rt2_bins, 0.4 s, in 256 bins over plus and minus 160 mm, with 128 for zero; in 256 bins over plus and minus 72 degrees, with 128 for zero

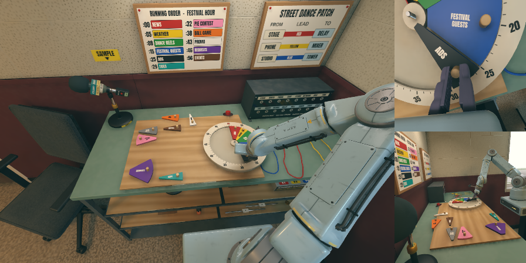R 478 -112 73, 42 -9 -90, -23 -97 -1, 12. Camera 21 177 702, 71 -7 -71, -9 -100 0

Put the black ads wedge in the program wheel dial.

0 125 127 122 128 128 127 255
